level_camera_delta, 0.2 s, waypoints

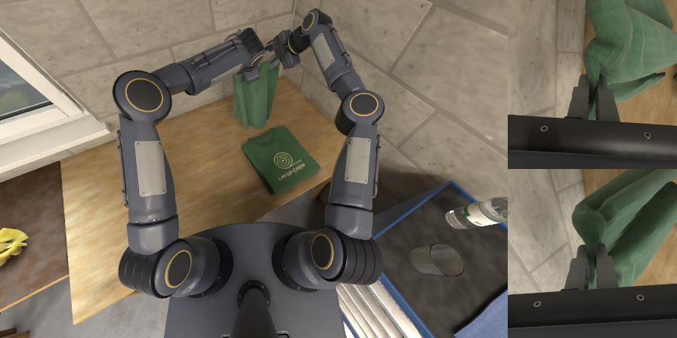R 68 445 729, -54 75 39, 38 63 -68, 8. L -28 446 674, -7 75 66, 39 63 -68, 7. Base. Head -2 61. Camera 1584, 0 88 48, 100 0 0

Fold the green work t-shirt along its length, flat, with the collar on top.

R494512504500496505498 L501512508504504496498 B500500500 E500500
